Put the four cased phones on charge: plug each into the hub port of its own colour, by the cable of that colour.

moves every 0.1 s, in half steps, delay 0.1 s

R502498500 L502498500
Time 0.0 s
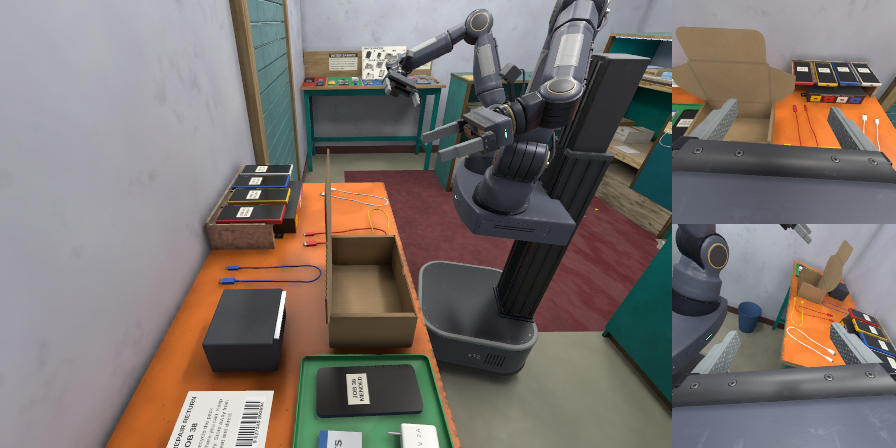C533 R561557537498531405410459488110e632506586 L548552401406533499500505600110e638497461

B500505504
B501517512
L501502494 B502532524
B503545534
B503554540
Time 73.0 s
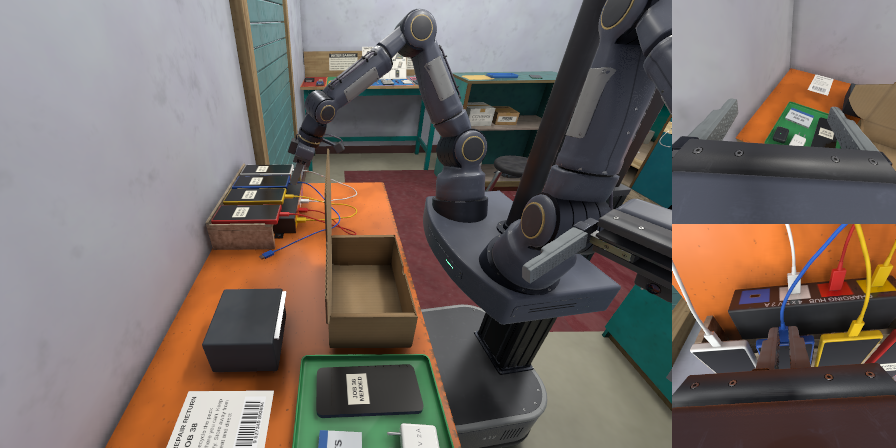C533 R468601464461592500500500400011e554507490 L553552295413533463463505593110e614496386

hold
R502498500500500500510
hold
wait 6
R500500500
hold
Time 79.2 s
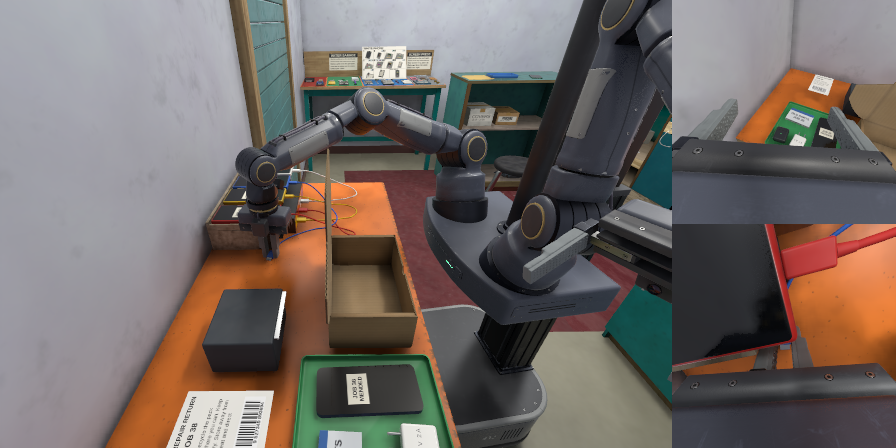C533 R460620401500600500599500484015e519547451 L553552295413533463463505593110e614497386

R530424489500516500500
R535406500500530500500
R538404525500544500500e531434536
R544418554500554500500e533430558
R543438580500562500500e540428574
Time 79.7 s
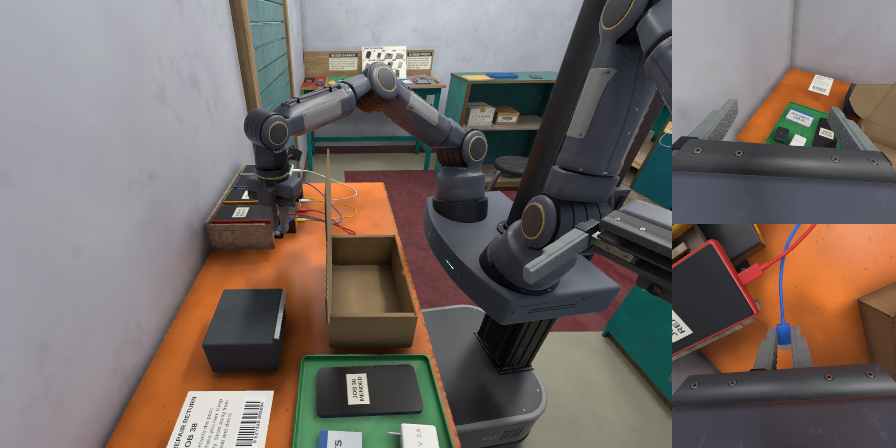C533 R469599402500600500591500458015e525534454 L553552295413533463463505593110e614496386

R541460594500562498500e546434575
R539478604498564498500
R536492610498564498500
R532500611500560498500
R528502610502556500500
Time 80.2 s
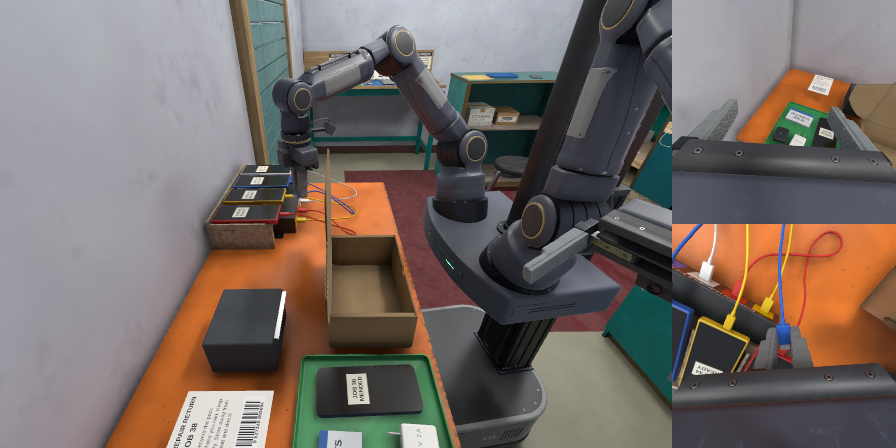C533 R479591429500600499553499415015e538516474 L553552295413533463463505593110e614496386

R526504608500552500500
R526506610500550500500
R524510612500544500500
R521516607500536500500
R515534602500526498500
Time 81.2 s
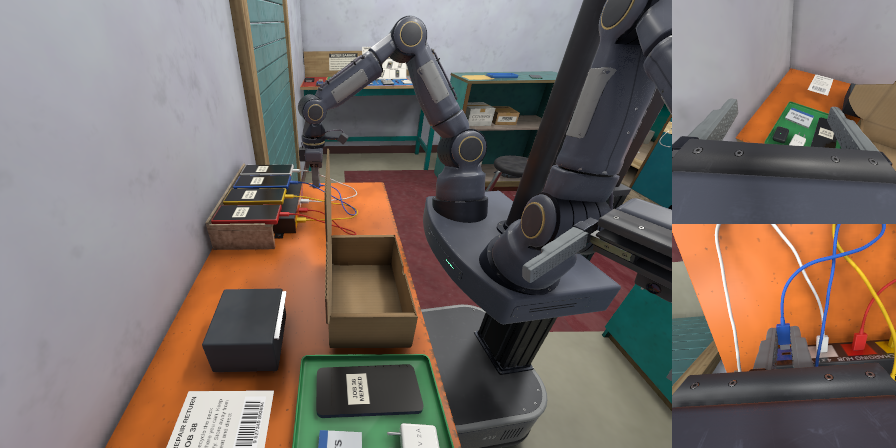C533 R484611473501600500500500400015e549511494 L553552295413533463463505593110e614496386

R494520499
R500504500
hold
hold
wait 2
R494500499499502496500
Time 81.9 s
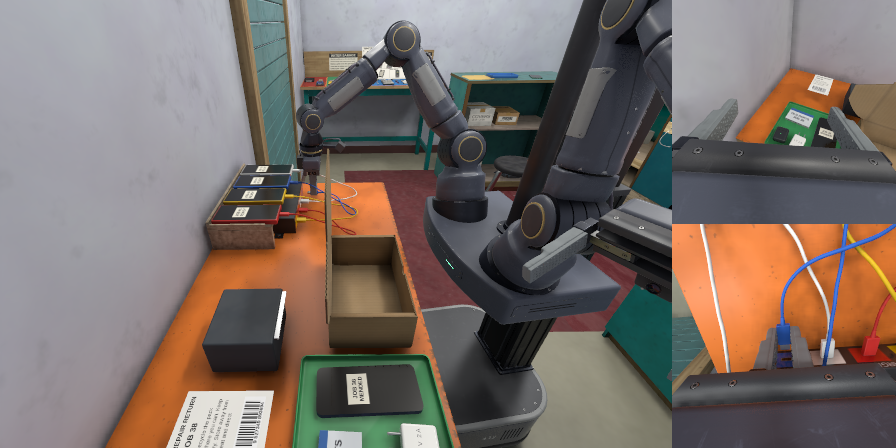C533 R483615473500600500500500400015e545513493 L553552295413533463463505593110e614496386

R488500500499502494500
R484500499
R486498500500500498500
R488498500
R490500500
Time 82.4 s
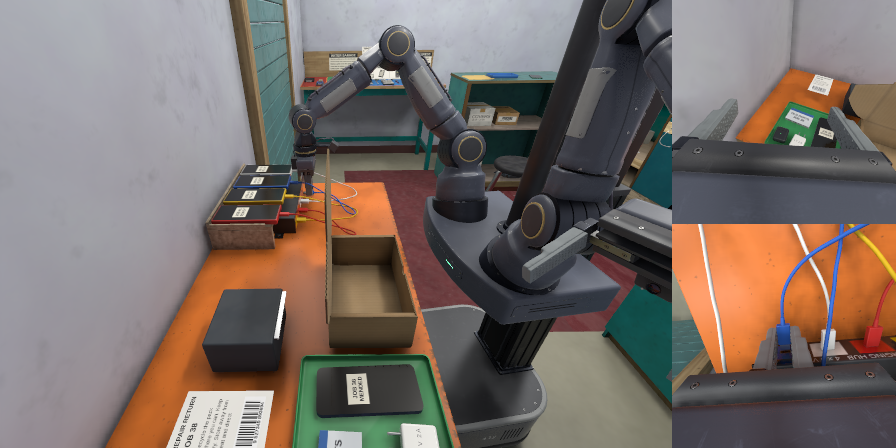C533 R479615473504600500499500400015e542516492 L553552295413533463463505593110e614496386

R490500500
R488500502
R484500501
R480500501
R478500500
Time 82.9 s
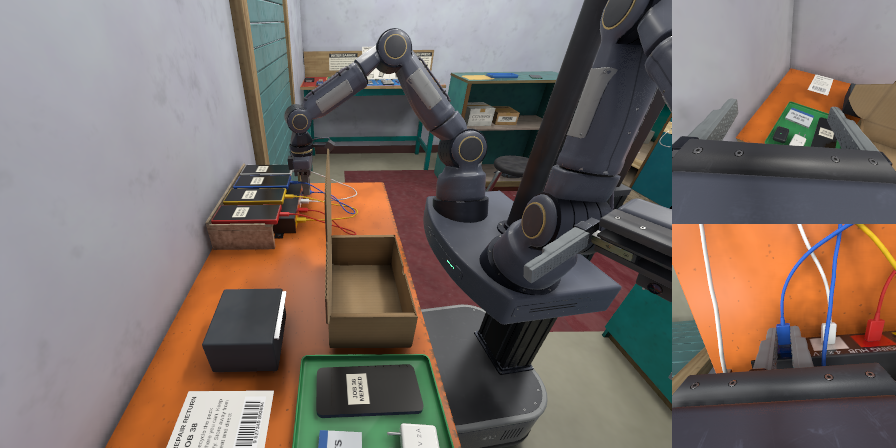C533 R477615473506600500499500400015e540518492 L554552295413533463463505593110e614496386

R473500502
R478500500
hold
hold
R488500500
R494500501
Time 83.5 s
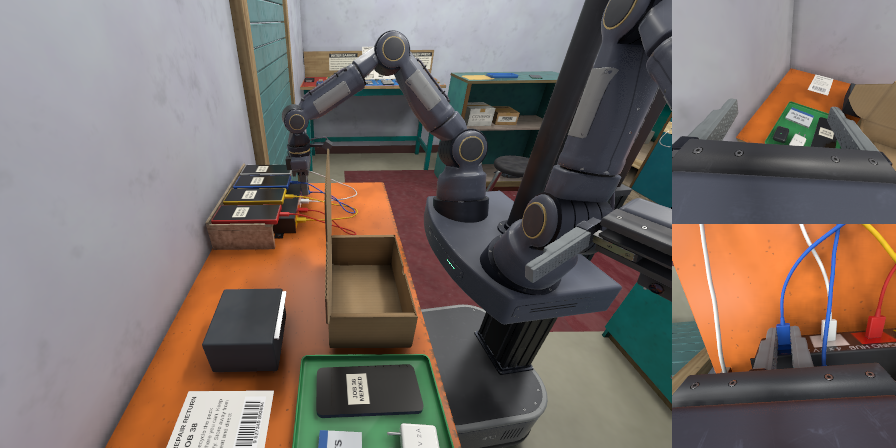C533 R476615473507600500499500400015e538519491 L554552295413533463463505593110e614496386

R502500500
R508500499
R508500499
hold
hold
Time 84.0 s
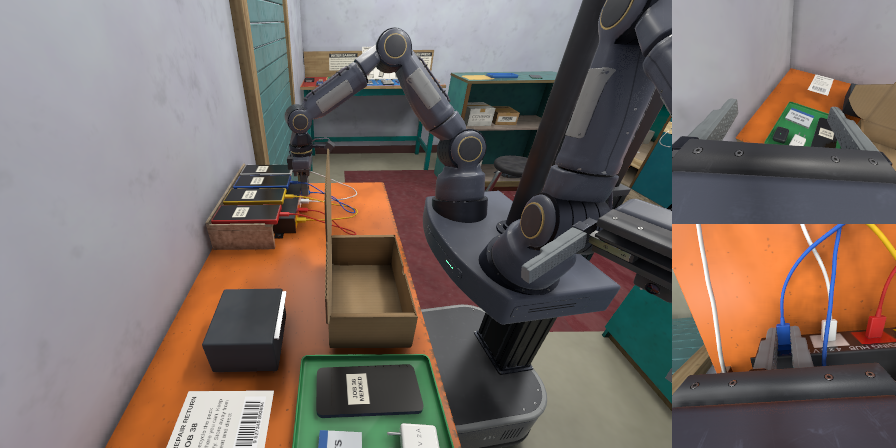C533 R476615473503600500499500400015e540517492 L553552295413533463463505593110e614496386

R502498500500500500500
hold
R504498501
hold
R502498500
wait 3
R502498500500500500510
hold
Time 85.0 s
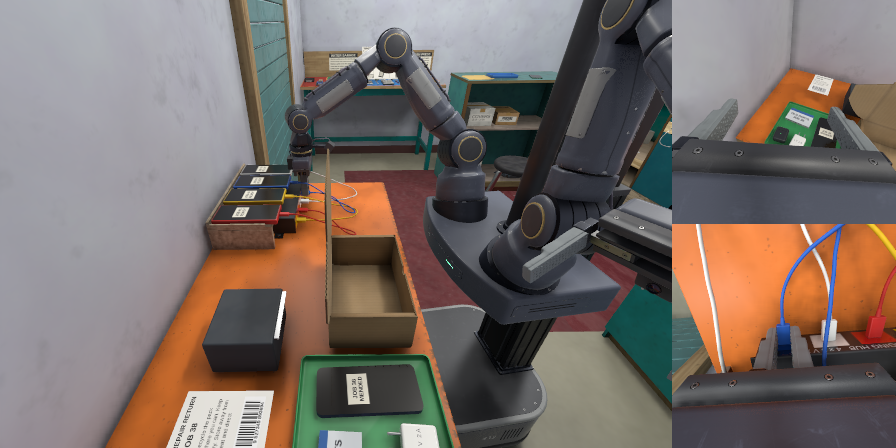C533 R476615473503600500499500400015e540517492 L553552295413533463463505593110e614496386

hold
hold
hold
hold
R508480499500500500520
R514458500
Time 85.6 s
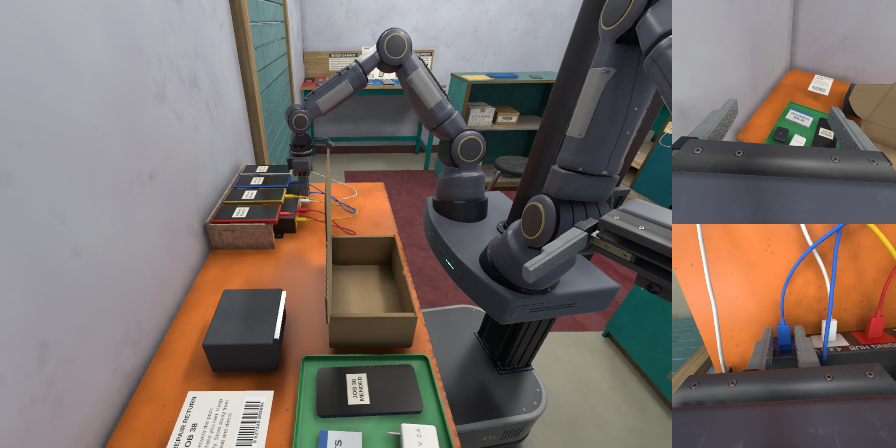C533 R476615473503600500499500400025e540517492 L553552295413533463463505593110e614496386

R518430499
R520412499500500502500
R526402500499500516500
R534410502501500531500
R538416500501500543500
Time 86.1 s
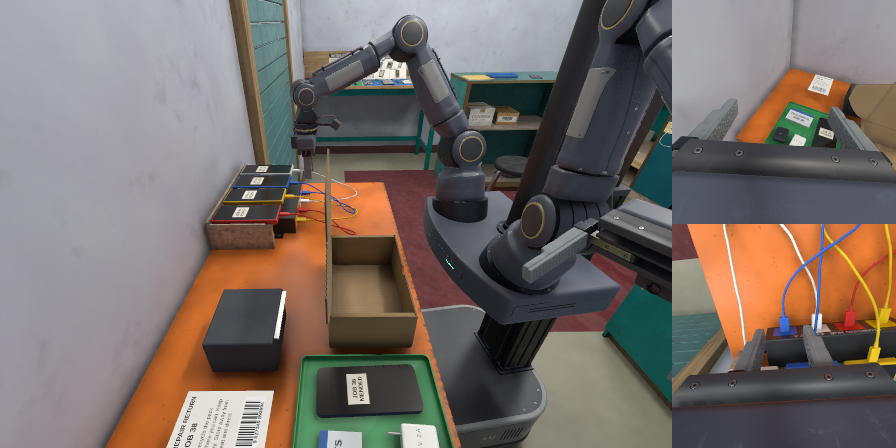C533 R481597473498600500499500400045e552509493 L553552295413533463463505593110e614496386

R538430500500500547500
R528450501500500538500
R518468499500498524500
R508484499500500512500
hold
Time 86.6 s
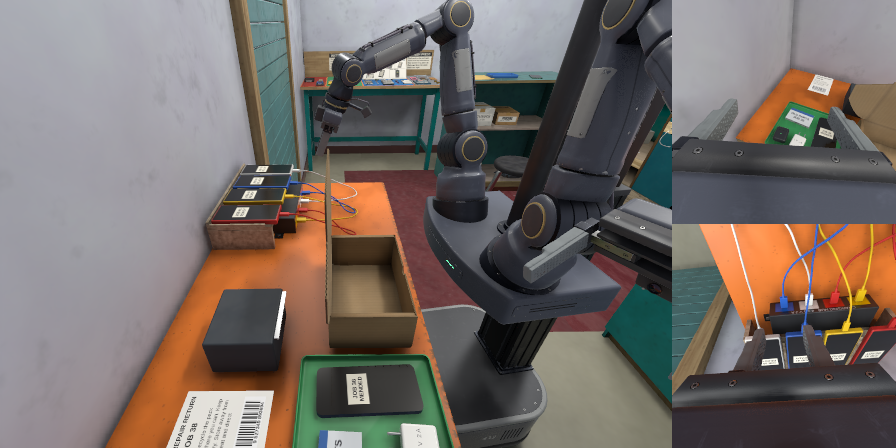C533 R489580473464593500500500400045e580501498 L554552295413533463463505593110e614496386

R500498500500500500500
hold
R498502498500500500477
R486512489499500504500
R467524478501500508500
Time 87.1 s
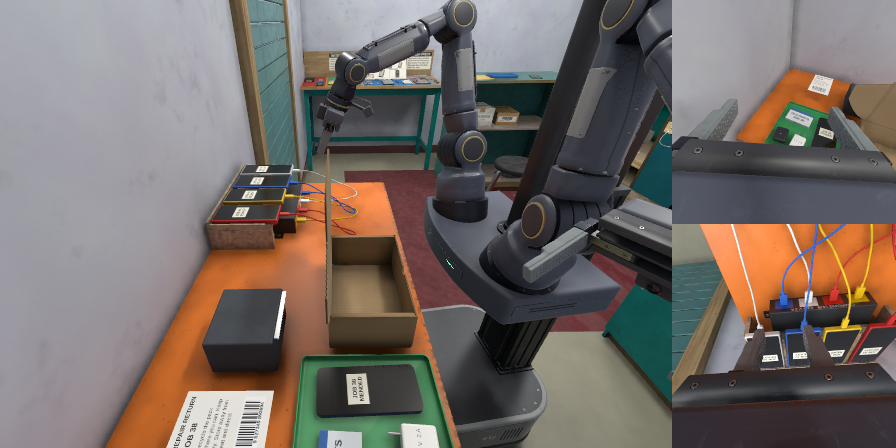C533 R489580473462593500499500400045e581500499 L554552295413533463463505593110e614496386

R449540465500500510500
R436552457500502512500
R437562467500502510500
R447566479501500508500
R463556492
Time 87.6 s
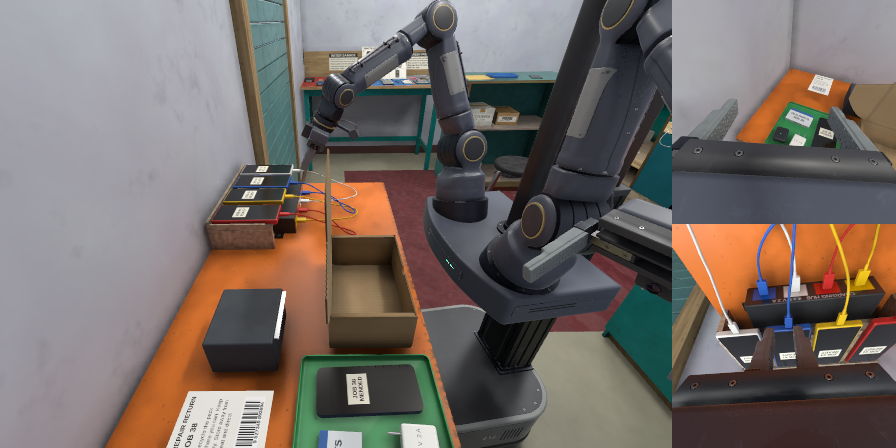C533 R475592465455589501498500400022e565503493 L553552295413533463463505593110e614496386

R480536499
R491518503
hold
hold
R502498500500500500478
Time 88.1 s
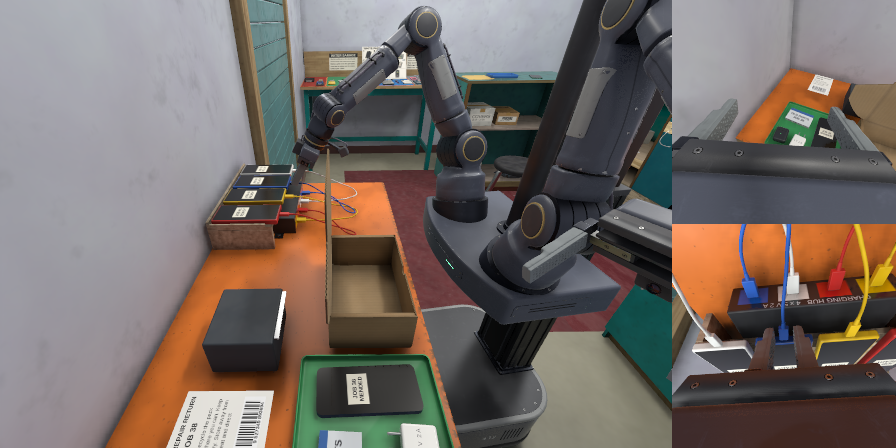C533 R469601464453588501499500400022e557506490 L553552295413533463463505593110e614496386

hold
hold
hold
hold
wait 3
R498498500
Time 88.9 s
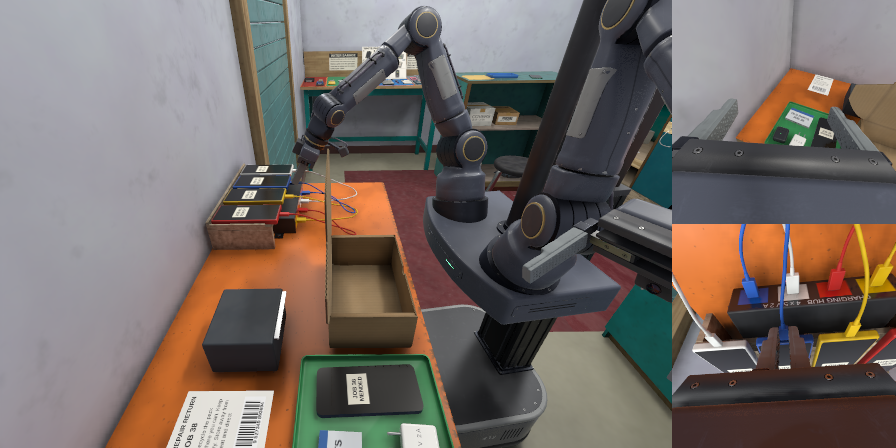C533 R469601464453588501499500400011e557506490 L553552295413533463463505593110e614496386

R494498501
R490498500
R490498500
R490498500
R486498500
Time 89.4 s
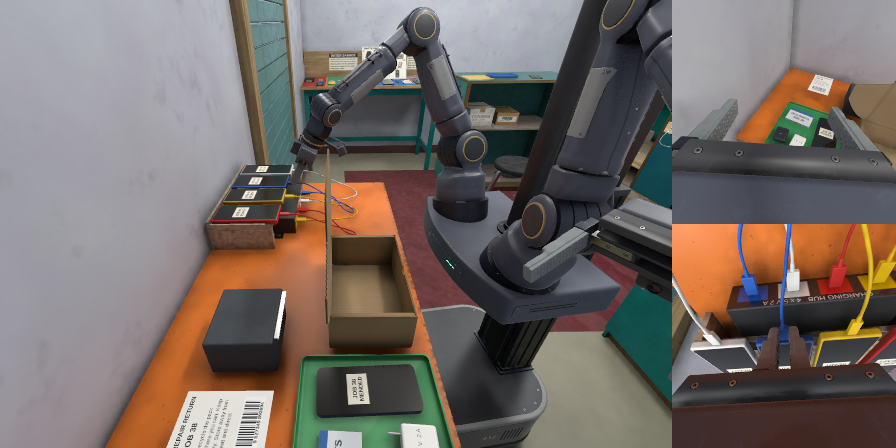C533 R468601464454589501498501400011e555506490 L554552295413533463463505593110e614496386

R484498499
R482498499
hold
hold
R480498497
R478498496
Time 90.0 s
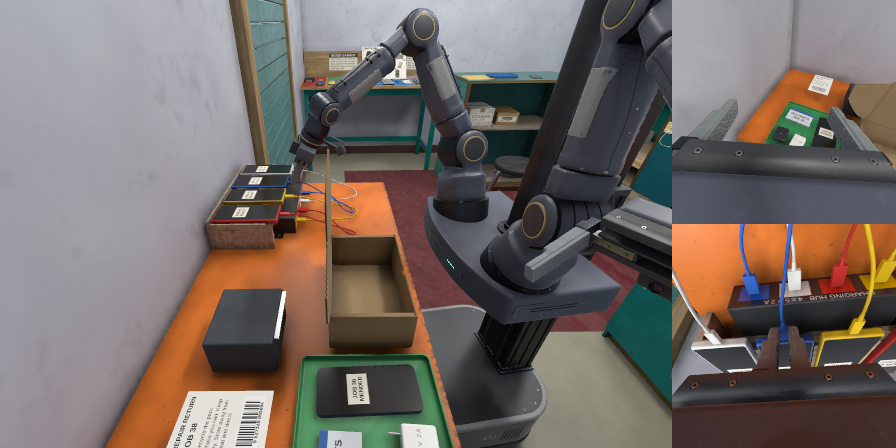C533 R468601464456590502498501400011e554507490 L554552295413533463463505593110e614496386

R476498496
R476498496
R476498496
hold
hold
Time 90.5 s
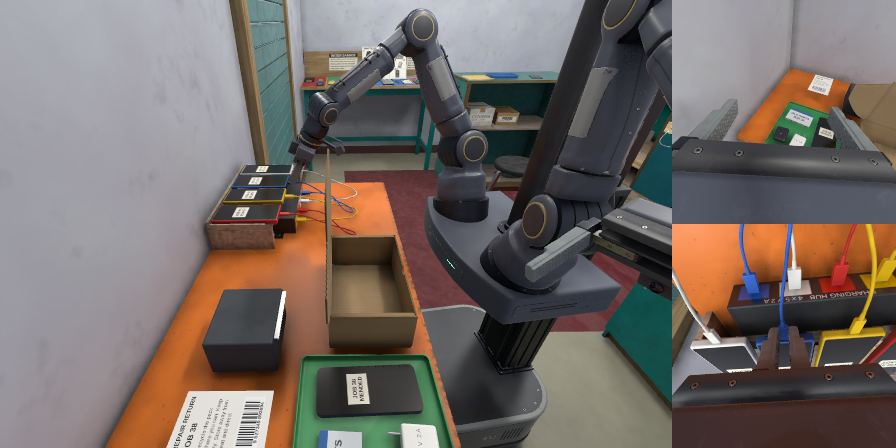C533 R467601464456590502498501400011e554507490 L554552295413533463463505593110e614496386

R485498495
R492498497
R499498496
R505498495
R505498497
hold
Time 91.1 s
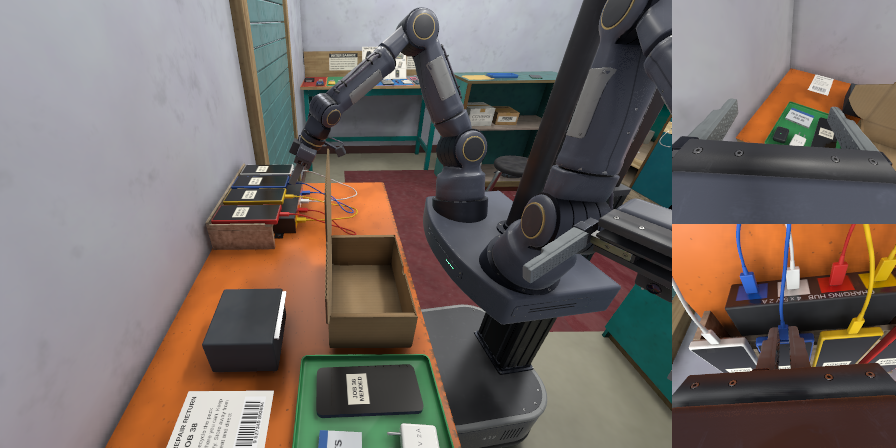C533 R467601464454589501498500400011e555507490 L553552295413533463463505593110e614496386

hold
hold
hold
R504496501
hold
R504496501
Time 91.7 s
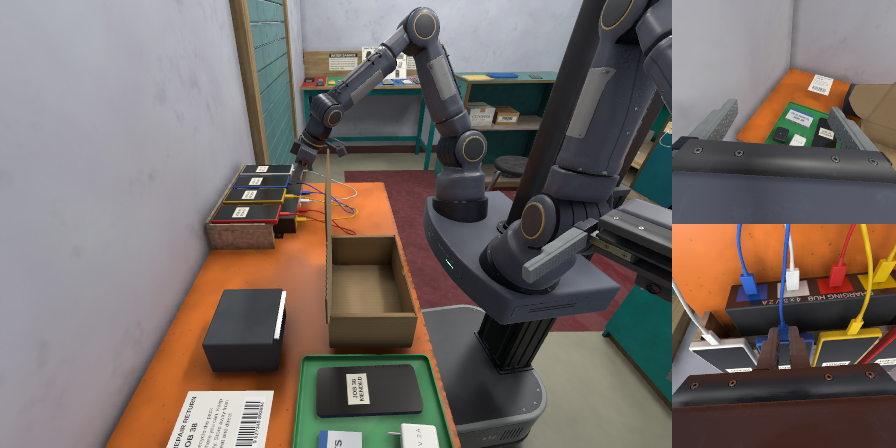C533 R468601464453588501499500400011e555506490 L553552295413533463463505593110e614496386

hold
hold
hold
R502498500500500502510
hold
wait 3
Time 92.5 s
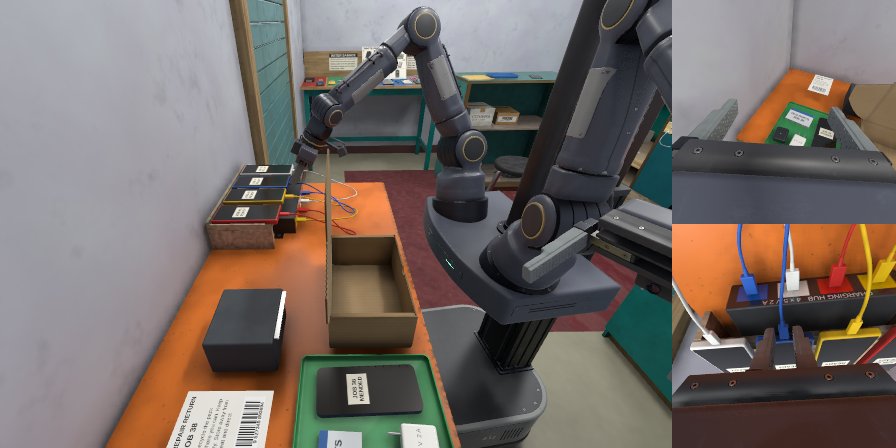C533 R468601464453588501499500400021e556506490 L553552295413533463463505593110e614496386

hold
hold
hold
R500500500
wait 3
R512480500
R524458500
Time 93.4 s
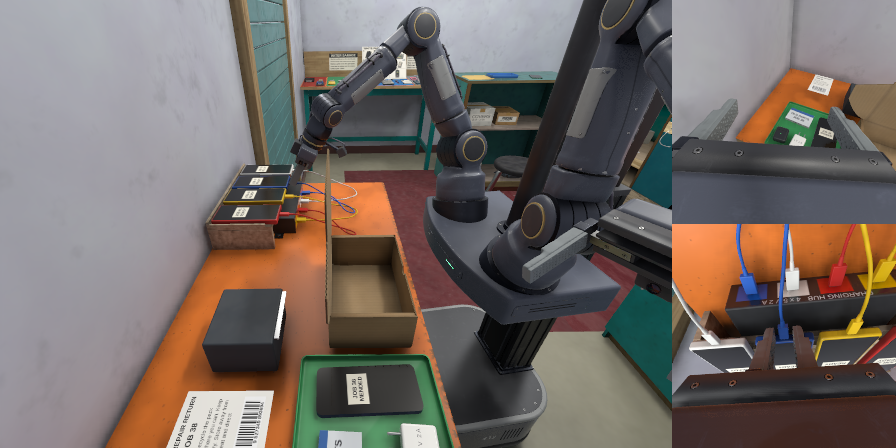C533 R468601464453588501499500400021e556506490 L553552295413533463463505593110e614496386

R536436500
R547426500500500500524
R553428499
R553438499
R542456501
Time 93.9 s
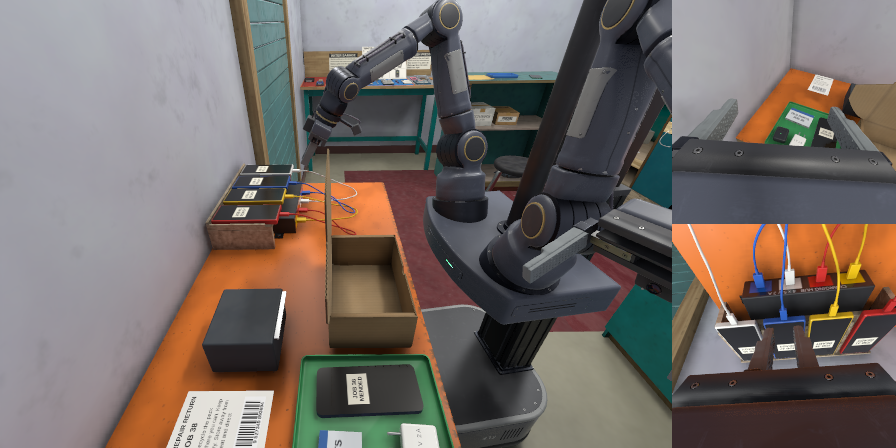C533 R479583464452588501499500400030e570501494 L553552295413533463463505593110e614496386

R528468501
R516484501
hold
hold
hold
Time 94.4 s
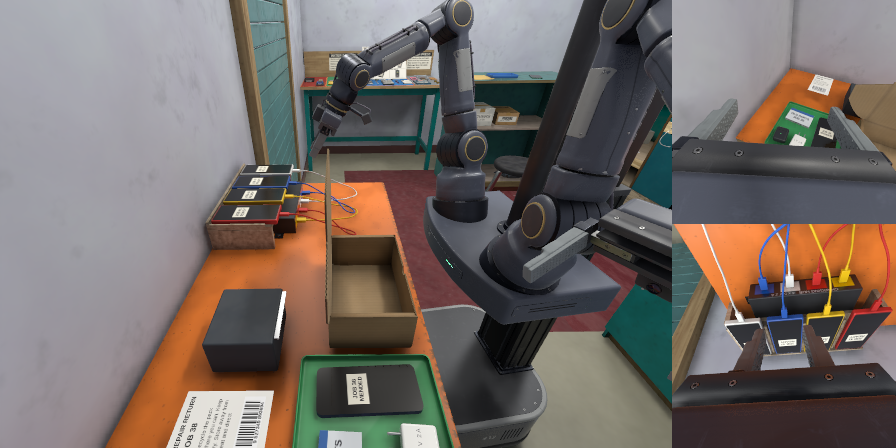C533 R484578464453588501499500400045e578500497 L553552295413533463463505593110e614496386

R500498500
hold
hold
hold
hold
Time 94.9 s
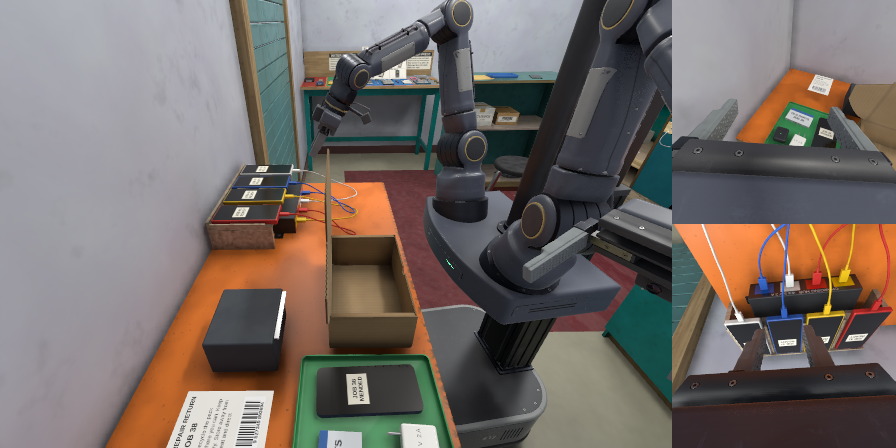C533 R484578463453588501499500400045e578500497 L553552295413533463463505593110e614496386

hold
hold
hold
hold
hold
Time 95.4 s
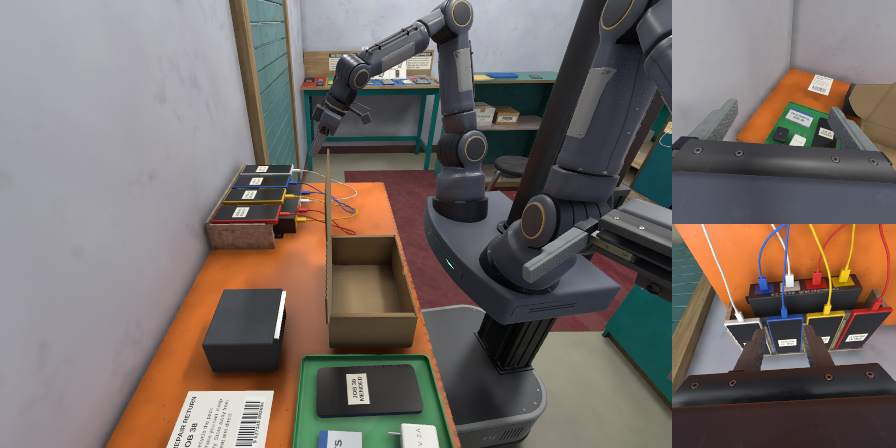C533 R484578463453588501499500400045e578500497 L553552295413533463463505593110e614496386

done
